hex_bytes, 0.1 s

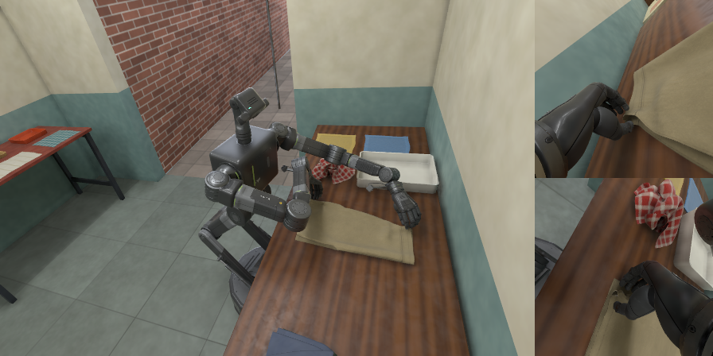R 88 952 1115, -4 93 -37, 53 33 78, 32, tips 15 23 125, 21 71 126, 4 71 125, -12 71 122, -28 72 110. L 464 948 880, 17 93 -33, -9 35 93, 22, tips 15 -28 124, 21 -65 125, 4 -66 125, -12 -66 122, -28 -68 109. Base. Camera 986, -8 58 81, 99 13 0

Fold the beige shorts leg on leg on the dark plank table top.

7E57F47A17B481D8038F48008008008008008008008008008008008008008008007F38147A77B67EF820B0C8028127FD7FF7EF8008007EB7FE8007E98008007EF800800800800
